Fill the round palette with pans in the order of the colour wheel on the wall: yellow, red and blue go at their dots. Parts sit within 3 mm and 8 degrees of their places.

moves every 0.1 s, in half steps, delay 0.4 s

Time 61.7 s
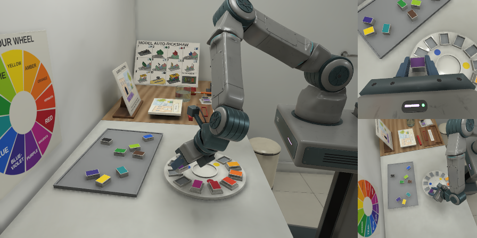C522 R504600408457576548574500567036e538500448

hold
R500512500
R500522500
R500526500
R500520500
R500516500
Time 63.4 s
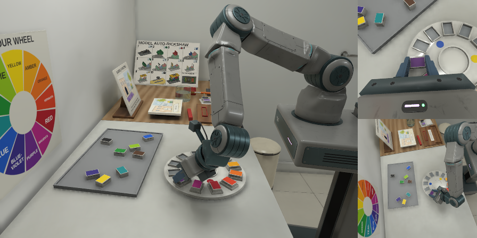C522 R505608407457576548574500567036e536506445

R498482501
R491468500500494500500
R476460501500486500500e506474526
R455458504500476500493
R440466505499468498500
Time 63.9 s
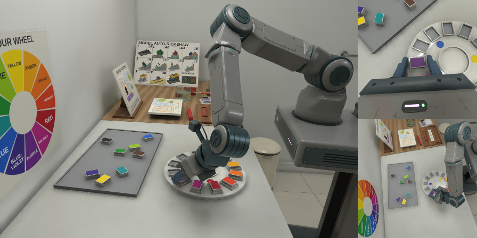C522 R504607407457576548574500567046e537505445

R430472503500464500500
R428480502500462500500
R428486502498462501500
R430488503498462501500
R430490503500462500500
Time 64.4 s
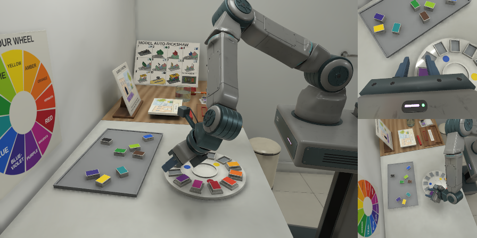C522 R493598407448576538558500581039e538498453

R428492504500460500500
R428496504500460500500e494510543
R430498503498462501500
R430500503498462501500
R429500501498460501500
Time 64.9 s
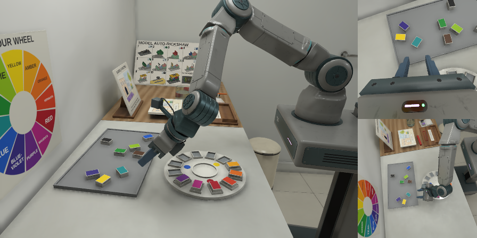C522 R475595408438576518528500596039e538497462

R430504503500460500500
R430508503500462500500
R432510502500462500500
R434514501498462501500
R439518503498466501500
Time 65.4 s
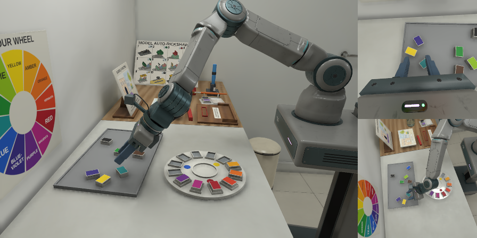C522 R456595409435576496493500600039e537501471

R450524502500472500500
R465524501501480502500
R480522501501488502500
R491516500500494500500
hold
